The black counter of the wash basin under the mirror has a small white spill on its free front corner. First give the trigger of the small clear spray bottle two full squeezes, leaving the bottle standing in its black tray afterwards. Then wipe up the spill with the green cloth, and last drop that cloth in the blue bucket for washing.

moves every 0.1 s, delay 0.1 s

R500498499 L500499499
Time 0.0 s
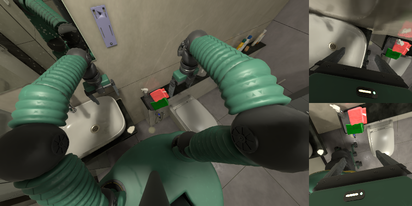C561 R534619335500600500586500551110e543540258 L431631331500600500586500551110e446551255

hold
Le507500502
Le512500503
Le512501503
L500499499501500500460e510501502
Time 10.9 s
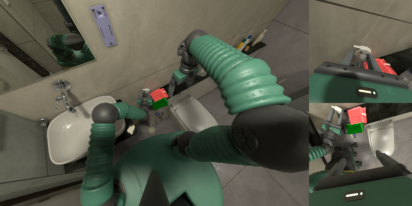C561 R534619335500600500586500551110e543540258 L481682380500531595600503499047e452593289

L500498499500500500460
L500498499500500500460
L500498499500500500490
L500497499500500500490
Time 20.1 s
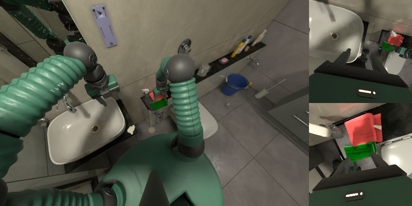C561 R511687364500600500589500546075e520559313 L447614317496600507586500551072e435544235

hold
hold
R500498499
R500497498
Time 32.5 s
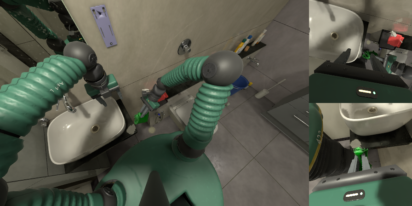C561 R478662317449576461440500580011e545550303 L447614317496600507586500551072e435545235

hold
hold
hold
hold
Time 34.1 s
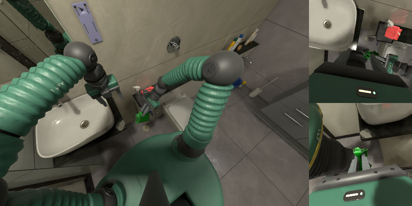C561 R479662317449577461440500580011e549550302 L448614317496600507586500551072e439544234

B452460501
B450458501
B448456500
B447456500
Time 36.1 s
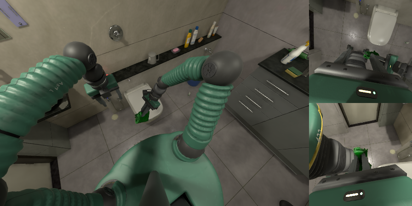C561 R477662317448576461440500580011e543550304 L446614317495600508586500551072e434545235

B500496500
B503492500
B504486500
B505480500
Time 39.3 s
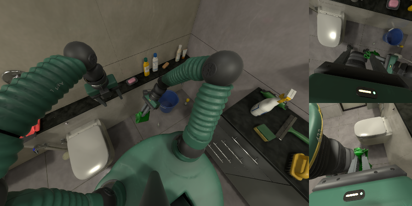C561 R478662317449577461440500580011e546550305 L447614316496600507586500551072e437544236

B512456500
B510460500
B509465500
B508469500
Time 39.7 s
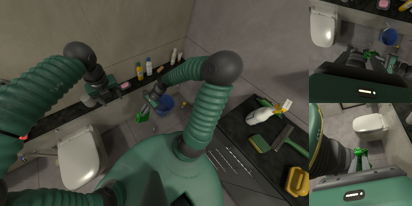C561 R478662317449576461440500580011e545550304 L447614316496600507586500551072e436544235

B507474499
B506479499
B505484500
B503490500
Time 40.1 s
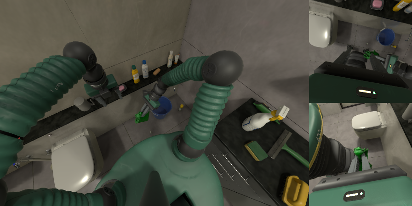C561 R477662317449576461440500580011e544550303 L447614316495600507586500551072e434544234

B501495500
hold
hold
hold
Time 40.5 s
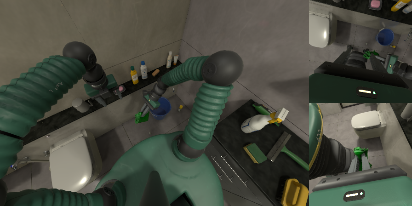C561 R478662317449577461440500580011e544550303 L447614316496600507586500551072e435544234

hold
hold
R503505504502500499500
R505513511505501498500
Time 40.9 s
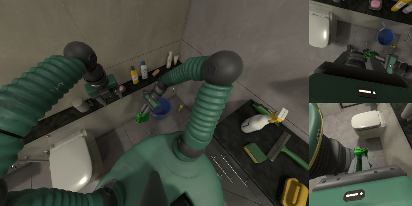C561 R478662317449577461440500580011e545550304 L447614317496600507586500551072e435545235

R508523520509503496500
R512532528512505494500
R515538533514505493500
R516540535515505493500
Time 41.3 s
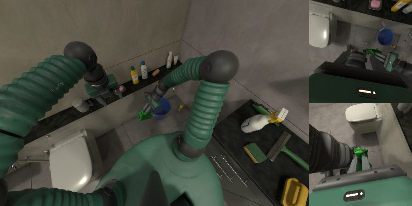C561 R482674327452584474444494582011e545554310 L447614317496600507586500551072e435545235

R516541536515506492500
R516540537515507492500
R517540537516507492500
R517540537516506492500
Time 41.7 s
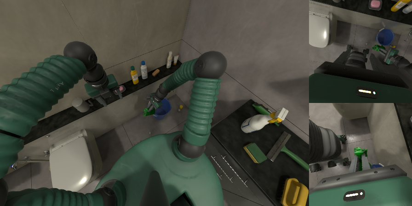C561 R489692342460592495449483585011e544562320 L447614317496600507586500551072e435544235

R517539537516506492500
R517539537516506492500
R517539536516507493500
R517538536516507493500e494537524
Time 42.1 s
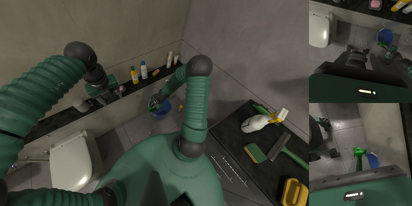C561 R496709358471594517454471584011e541574330 L447614317496600507586500551072e435544235

R516538535516506493500e494541523
R516539534514505493500e494546522
R515541533513505494500
R515542531512505495500
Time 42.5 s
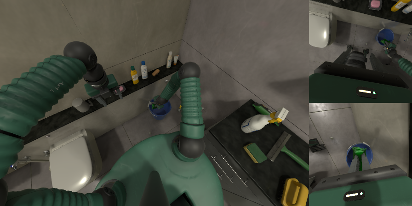C561 R503727373482591536457459580011e538593339 L447614317496600507586500551072e435544234

R513543529510504496500
R513543527509503496500e496553509
R512544525507503497500e499553505 Le499501501
R511545523506502498500e499553501
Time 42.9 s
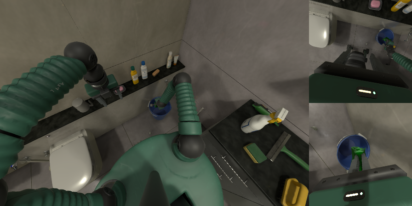C561 R509749386490587549458452577011e536614343 L447614317496600508586500551072e435544234

R509547521504501499500e499554498 Le499502501
R508547519503501499500e500555494
R508547517
R508541517
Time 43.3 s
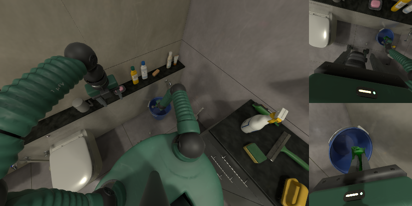C561 R512766393492585552458450576011e535636341 L447614316496600507586500551072e435544234

R506531512
R503520507
R501509504
hold
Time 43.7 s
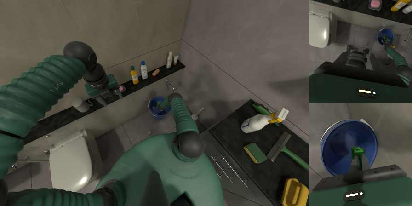C561 R515779398492585552458450576011e534649336 L447614316496600507586500551072e435544234

hold
hold
R500498499501500501540
R500498499501500501540
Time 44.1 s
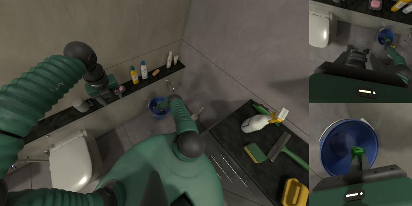C561 R515779398492585552458450576011e534649336 L447614316496600507586500551072e435544234

R500498500500500500540
R500498500500500500540
R499498500501500500528
R500498499
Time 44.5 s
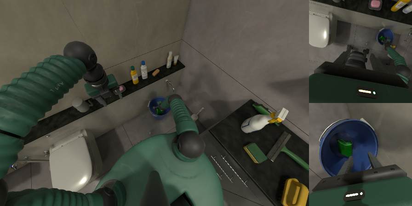C561 R515779398492585552458449576068e535649336 L447614317496600507586500551072e435544234

R500498499500500500500
hold
R500495499
R500490497
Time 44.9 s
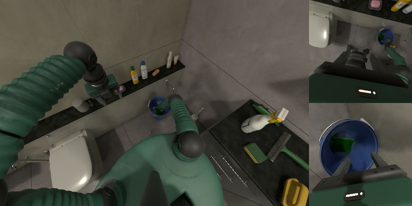C561 R515779398492585552459449576075e535648337 L447614317496600507586500551072e435544234

R501482493
R502473489
R502465486e511463511
R502459484e511459510
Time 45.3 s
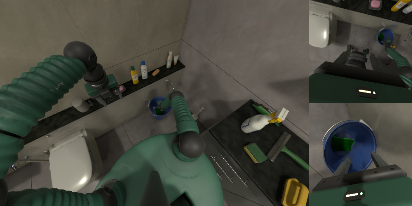C561 R515771395492585553459449575075e538637341 L447614316496600507586500551072e435544234

R502458484e510457507
R502461485
R502468487
R501476490
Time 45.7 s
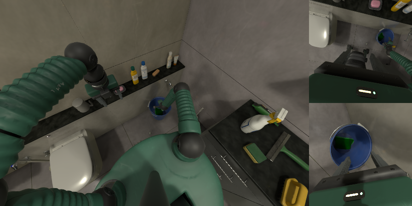C561 R516756388492585553459449575075e541621343 L447615317496600507586500551072e435545235

R501485494
R500493497
R500497499
hold
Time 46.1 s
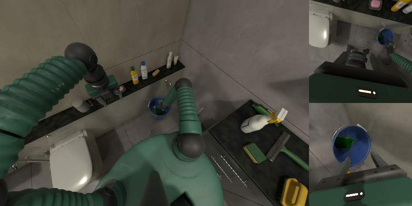C561 R516751386492585552459449576075e541617343 L447615317496600507586500551072e435544234

hold
hold
hold
hold
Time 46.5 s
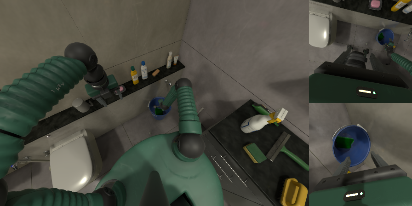C561 R516751386492585552459449576075e541617343 L447615317496600507586500551072e435544234

hold
hold
hold
hold
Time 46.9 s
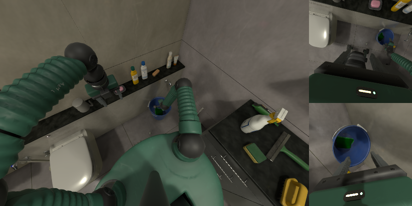C561 R516751386492585552459449576075e541617343 L447615317496600507586500551072e435544234

hold
hold
hold
hold
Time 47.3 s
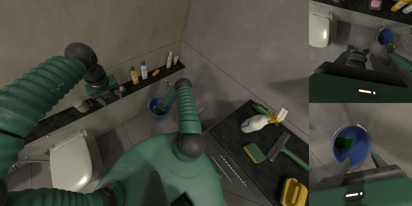C561 R516751386492585552459449576075e541617343 L447615317496600507586500551072e435544234

hold
hold
hold
hold
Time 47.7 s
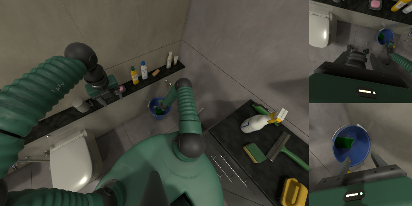C561 R516751386492585552459449576075e541617343 L447615317496600507586500551072e435544234

done
